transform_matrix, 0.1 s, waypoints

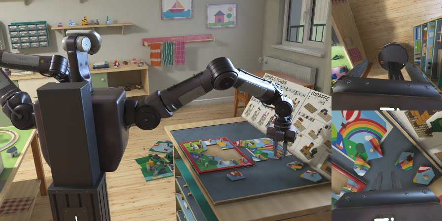R 198 -756 63, 0 1 -100, -49 -87 -1, 24. L 283 138 205, 0 0 -100, 0 -100 0, 110. Base. Camera -983 -361 667, 95 6 -32, 5 -100 -4
right matrix: 0.869 -0.495 0.002 0.198 -0.495 -0.869 0.009 -0.756 -0.003 -0.009 -1.000 0.063; gripper: 0.024
left matrix: 1.000 0.000 0.000 0.283 0.000 -1.000 0.000 0.138 0.000 0.000 -1.000 0.205; gripper: 0.110
base: 0.000 0.000 0.000

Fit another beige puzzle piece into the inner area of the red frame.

right matrix: 0.914 -0.405 0.003 0.195 -0.405 -0.914 -0.002 -0.781 0.003 0.001 -1.000 0.063
left matrix: 1.000 0.000 -0.001 0.283 0.000 -1.000 0.002 0.138 -0.001 -0.002 -1.000 0.205
